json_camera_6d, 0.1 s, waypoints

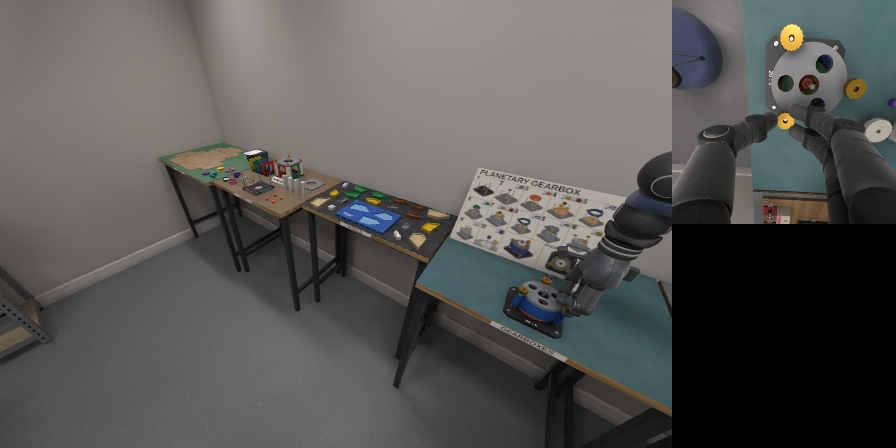R 600 207 613, 0 83 55, 62 -43 65, 13, tips 0 -20 176, 15 15 178, -15 17 178. Base. Camera 614, -1 -83 -56
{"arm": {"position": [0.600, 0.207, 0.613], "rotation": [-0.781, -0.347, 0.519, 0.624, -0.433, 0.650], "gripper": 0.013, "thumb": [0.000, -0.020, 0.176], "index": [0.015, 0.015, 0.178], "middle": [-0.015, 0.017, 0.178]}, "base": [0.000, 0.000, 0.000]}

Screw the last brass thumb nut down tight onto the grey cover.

{"arm": {"position": [0.601, 0.207, 0.613], "rotation": [-0.947, -0.177, 0.268, 0.321, -0.523, 0.790], "gripper": 0.019, "thumb": [0.000, -0.023, 0.176], "index": [0.015, 0.018, 0.177], "middle": [-0.015, 0.020, 0.178]}, "base": [0.000, 0.000, -0.001]}
